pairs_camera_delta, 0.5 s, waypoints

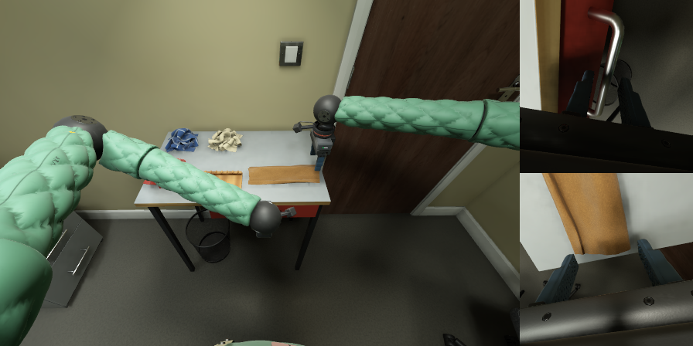R 209 -50 802, 0 69 73, -2 -73 69, 75. L 13 168 770, 0 23 97, 0 97 -23, 31. Base. Head 0 46. Camera 1418, 0 -69 -72

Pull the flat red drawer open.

R: position x=+0 y=+0 z=+0 | L: position x=+0 y=+3 z=+13 rotation rx=+0.1 ry=+0.1 rz=+0.0 | base forward=+0 left=+0 turn_left=+0.0
